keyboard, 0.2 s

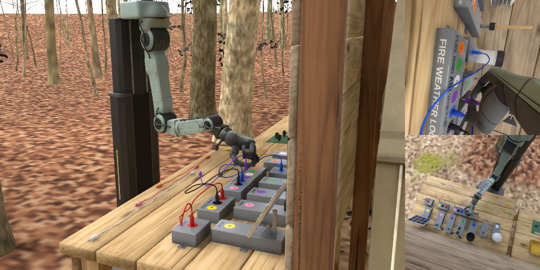R 172 529 1709, 4 55 -83, 100 1 6, 1, tips 22 41 129, 25 67 131, 8 54 76, -13 52 68. Base. Camera 625, 0 23 97, 100 2 0

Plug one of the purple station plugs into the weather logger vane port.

> f6 k1 q1 j1 x1
